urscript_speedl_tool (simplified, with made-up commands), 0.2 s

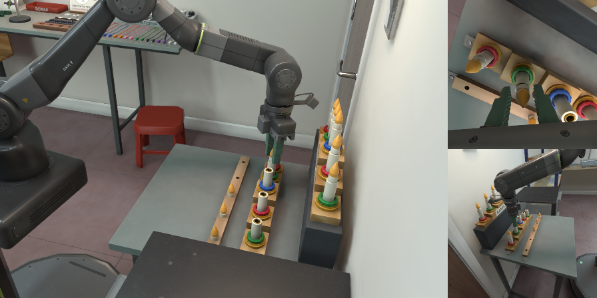R 147 562 847, 0 100 0, 32 0 -95, 30. Base. Camera 680, 2 54 84, 100 -4 0

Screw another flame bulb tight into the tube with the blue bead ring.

speedl(in_tool([-0.009, -0.001, -0.122, 0.01, 0.00, -1.61]), a=5)
rq_move(186)
set_base([0.000, 0.000, 0.00])
